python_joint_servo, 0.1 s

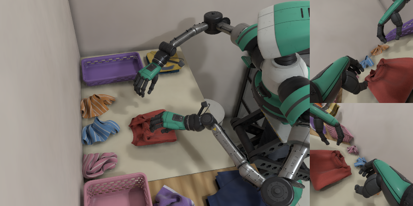R joints 77 74 -67 114 81 -33 2, 580 -206 864, 27 20 -94, 75 57 34, 35, tips 15 22 124, 21 72 125, 4 72 125, -12 72 121, -28 74 110. L joints 68 44 -70 123 7 -54 63, 562 2 852, 49 -23 -84, -75 38 -54, 30, tips 15 -24 124, 21 -70 125, 4 -69 125, -13 -70 122, -28 -72 110. Torso joints 149. Base. Camera 734 790 1772, -14 -71 -69, -98 19 0
right.servo_j([1.351, 1.294, -1.169, 1.982, 1.408, -0.580, 0.027])
right.gripper.move(0.035)
right.move_thumb(0.015, 0.022, 0.124)
right.move_index(0.021, 0.072, 0.125)
right.move_middle(0.004, 0.072, 0.125)
right.move_ring(-0.012, 0.072, 0.121)
right.move_little(-0.028, 0.074, 0.110)
left.servo_j([1.184, 0.766, -1.221, 2.149, 0.118, -0.943, 1.092])
left.gripper.move(0.030)
left.move_thumb(0.015, -0.024, 0.124)
left.move_index(0.021, -0.070, 0.125)
left.move_middle(0.004, -0.069, 0.125)
left.move_ring(-0.013, -0.070, 0.122)
left.move_little(-0.028, -0.072, 0.110)
torso.move(0.149)
base.move(0.000, 0.000, 0.000)

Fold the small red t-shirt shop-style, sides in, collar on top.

right.servo_j([1.353, 1.295, -1.168, 1.983, 1.408, -0.582, 0.029])
right.gripper.move(0.034)
right.move_index(0.021, 0.071, 0.125)
right.move_middle(0.004, 0.071, 0.125)
right.move_ring(-0.013, 0.073, 0.121)
left.servo_j([1.098, 0.754, -1.219, 2.146, -0.079, -0.909, 1.181])
left.move_thumb(0.015, -0.025, 0.124)
